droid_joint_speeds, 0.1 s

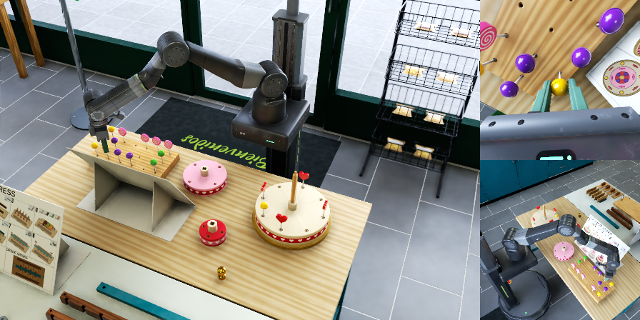R joints 44 68 46 0 66 1, 509 -531 101, 0 0 -100, 71 70 0, 27. Torso joints 531. Base. Camera 1646 633 1346, -68 -33 -65, -43 90 -1

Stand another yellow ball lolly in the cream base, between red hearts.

[-0.01, -0.21, 0.02, 0.00, 0.19, 0.01, 1.00, 0.000, 0.000, 0.000, 0.00]
